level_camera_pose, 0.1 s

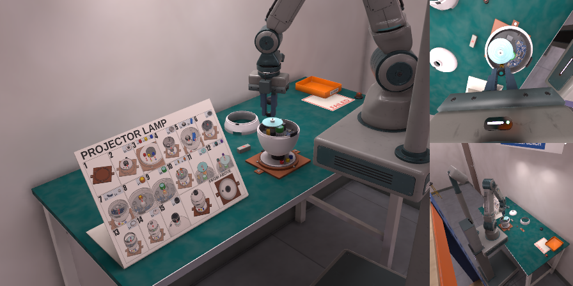R 132 603 1280, 0 100 0, 92 -1 -39, 17. Base. Camera 790, -2 48 88, 100 5 0
R533651570500600500592499461017 B500500500

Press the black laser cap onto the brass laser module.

R532654568500600499592499460000
